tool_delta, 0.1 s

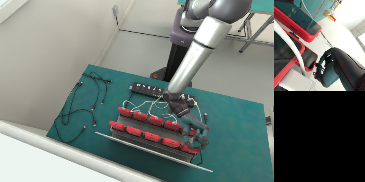R 198 546 15, -18 4 -98, 98 6 -18, 2, tips 18 34 107, 18 57 109, 7 45 63, -10 43 56, -22 42 51. Base. Camera 754, -5 89 45, 100 6 0

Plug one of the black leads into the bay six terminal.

R504497499504498506498t503520487i505481486m500500500r500500500l500500500 B500500500
